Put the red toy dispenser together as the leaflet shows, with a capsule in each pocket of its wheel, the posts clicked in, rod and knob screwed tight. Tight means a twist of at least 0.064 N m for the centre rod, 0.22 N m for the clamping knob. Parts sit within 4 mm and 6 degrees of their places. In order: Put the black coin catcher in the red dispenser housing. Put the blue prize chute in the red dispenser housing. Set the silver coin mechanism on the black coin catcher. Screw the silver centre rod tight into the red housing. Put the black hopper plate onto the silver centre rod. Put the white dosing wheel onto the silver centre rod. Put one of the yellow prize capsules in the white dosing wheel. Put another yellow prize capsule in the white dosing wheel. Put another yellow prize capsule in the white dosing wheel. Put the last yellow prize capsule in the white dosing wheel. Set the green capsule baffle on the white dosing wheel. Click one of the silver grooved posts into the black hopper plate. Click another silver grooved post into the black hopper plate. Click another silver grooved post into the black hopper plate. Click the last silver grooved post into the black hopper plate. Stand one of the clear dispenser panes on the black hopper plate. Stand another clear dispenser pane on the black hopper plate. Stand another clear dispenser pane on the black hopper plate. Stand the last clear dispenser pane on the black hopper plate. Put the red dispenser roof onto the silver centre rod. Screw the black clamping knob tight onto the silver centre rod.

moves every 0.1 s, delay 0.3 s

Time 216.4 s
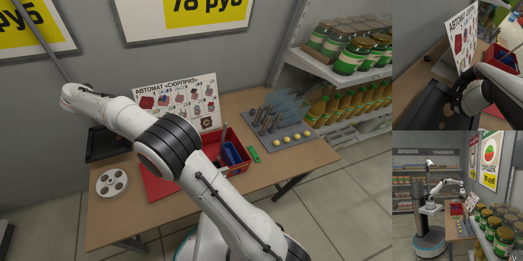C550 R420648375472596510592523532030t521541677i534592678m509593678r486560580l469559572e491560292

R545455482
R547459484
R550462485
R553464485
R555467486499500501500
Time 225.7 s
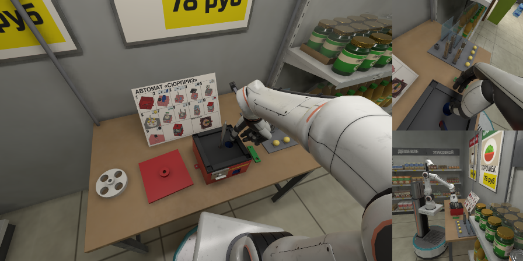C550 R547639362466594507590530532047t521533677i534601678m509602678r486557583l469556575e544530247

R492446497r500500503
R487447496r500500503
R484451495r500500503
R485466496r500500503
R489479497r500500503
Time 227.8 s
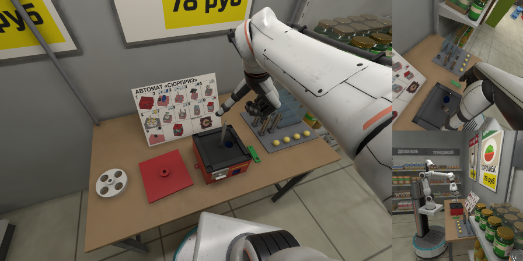C550 R539603359466594507590530532097t521484675i522642678m509562607r486557594l470555584e547531237

R475485492503493498500t500513500i500490499
R462485488504490498500t500510499i500491499
R452490485505489498500t500510500i500489500
R448499485505489499500t500513500i500487500
R446506485505489499500t500513500i500494500
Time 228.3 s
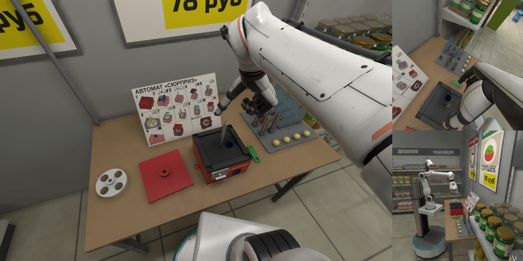C550 R530598357468594508588526540075t521500677i521630678m509562606r486557594l470555584e550532233

R447511485505489500500t500504500i500495500
R447515484506488501500t500503500
R448517484506488501500i500497500
R450519485505488501500t501509500i501491500m500500497r500501497l501500498
R449522485505488501500t500501500i500499500m499500500r500501500l501500500
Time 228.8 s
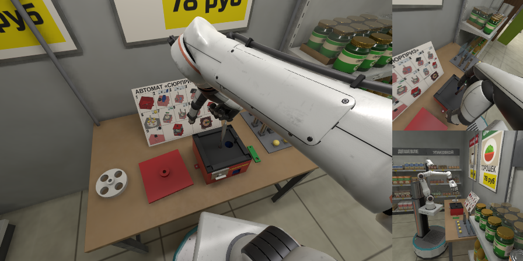C550 R501600349470595512579517559054t521514677i521617678m509562606r486557594l470555584e559533234

R451525485505489501500t499500500i500503500m500500501r500500501l500500501
R452526486506489502500t499498500
R453528486506488502500i500502500
R453529486505488502500
R455530487505488502500
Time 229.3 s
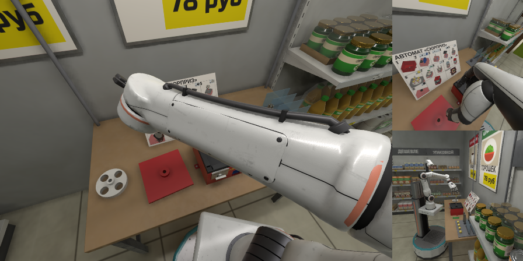C550 R473612341469594516565509576049t521518677i521615678m509562605r486557594l470555584e558531244

R455531487505489503500
R456532487504491503500
R457534487503493502500
R457535488
R458536488500498502500
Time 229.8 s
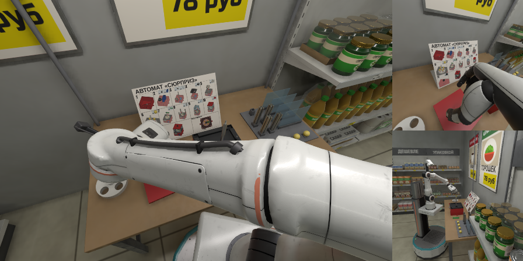C550 R447628333464591519547501588050t521518677i521616678m509562605r486557594l469555585e544530253

R459537489
R461538489
R463538490
R466536491
R476528494
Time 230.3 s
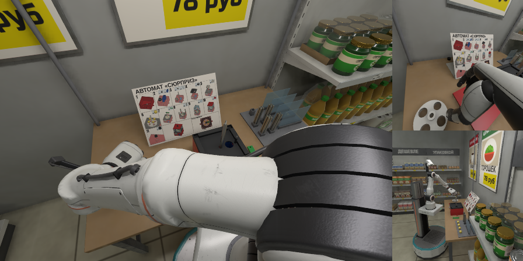C550 R423648326462591519543499590050t521518677i521616678m509562605r486557594l469555585e517534260

R486518496
R495508499
hold
hold
hold
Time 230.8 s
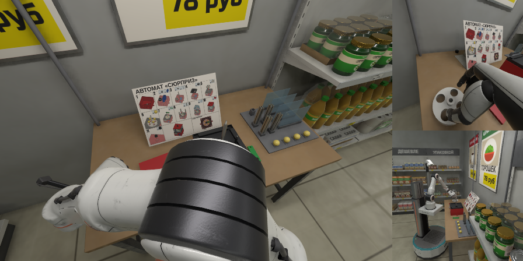C550 R409663322461590519543500590050t521518677i521616678m509562605r486557594l469555585e502541262

hold
hold
hold
R501499501
hold
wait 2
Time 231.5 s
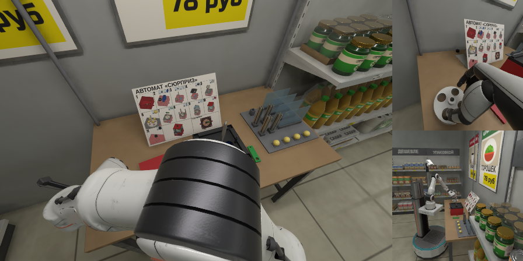C550 R409663323461590518542500591050t521518677i521616678m509562605r486557594l469555585e502541262

R500501500t501506500i500495500
R500502501
R498504501t500505500i500495500
R497505502t499500500i500499500
R497507502t500505499i500494499m500500498r500500498l501500499
R498509501500501499500t500501500i500498500m500499500r499500500l501500500
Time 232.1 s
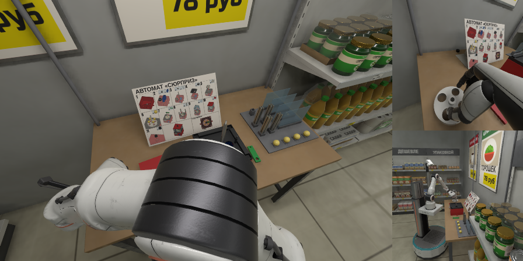C550 R408664323461590518542500591042t522523677i521611678m509562605r486557594l469555585e501542262

R499512500t500504500i500496500m500500499r500500499
R499515500t500499500i500501500m500500501r500500501
R501518501
R501517500t500499500i500501500
R501512500
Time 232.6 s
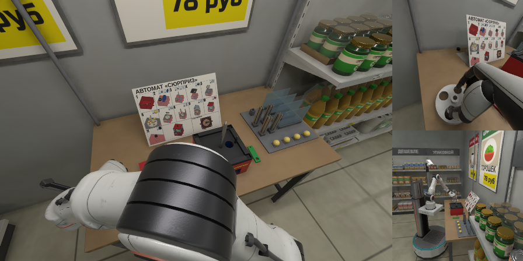C550 R407671324462591519543500590036t521526676i522607678m509562605r486557593l470555584e496545263

R501507500
hold
hold
R501500500
hold
